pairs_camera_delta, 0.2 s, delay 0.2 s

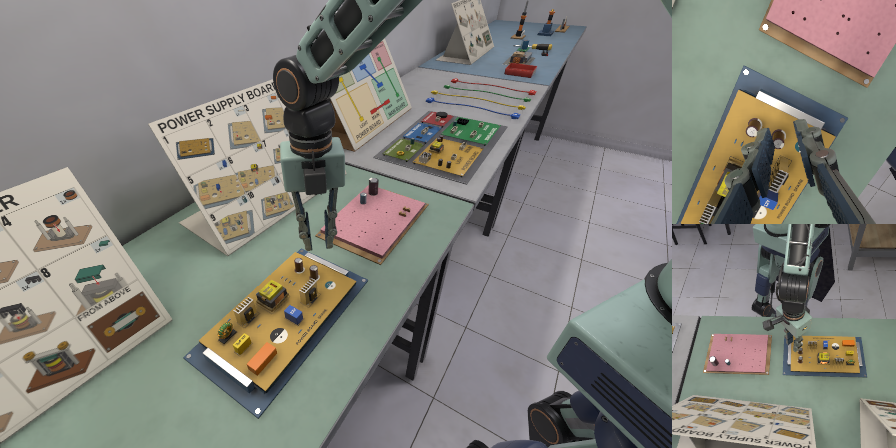R -33 24 649, 3 78 63, 99 -10 9, 26. Base. Camera 528, -3 -78 -63

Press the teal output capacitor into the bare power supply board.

position x=+46 y=-77 z=+77 rotation rx=+0.1 ry=+10.2 rz=+8.1 | base forward=+0 left=+0 turn_left=+0.0
